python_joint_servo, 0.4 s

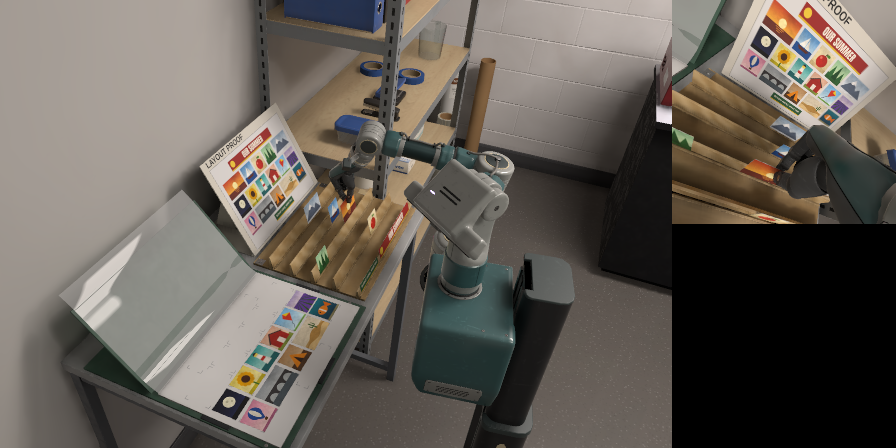R joints 90 105 -80 107 82 -77 21, 368 -525 127, -21 3 -98, 92 -32 -21, 0, tips 15 40 125, 17 51 125, 7 44 70, -10 40 62, -21 39 57. Torso joints 654. Base. Camera 116 784 1084, 16 -77 -62, -97 -23 3
arm.servo_j([1.574, 1.828, -1.404, 1.861, 1.430, -1.340, 0.359])
arm.gripper.move(0.000)
arm.move_thumb(0.015, 0.040, 0.125)
arm.move_index(0.017, 0.051, 0.125)
arm.move_middle(0.007, 0.044, 0.070)
arm.move_ring(-0.010, 0.040, 0.062)
arm.move_little(-0.021, 0.039, 0.057)
torso.move(0.654)
base.move(0.000, 0.000, 0.000)

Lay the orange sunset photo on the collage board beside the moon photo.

arm.servo_j([1.527, 1.612, -1.341, 1.970, 1.406, -1.527, 0.660])
arm.move_thumb(0.016, 0.047, 0.123)
arm.move_index(0.018, 0.045, 0.123)
arm.move_middle(0.007, 0.044, 0.067)
arm.move_ring(-0.010, 0.041, 0.060)
arm.move_little(-0.021, 0.040, 0.055)
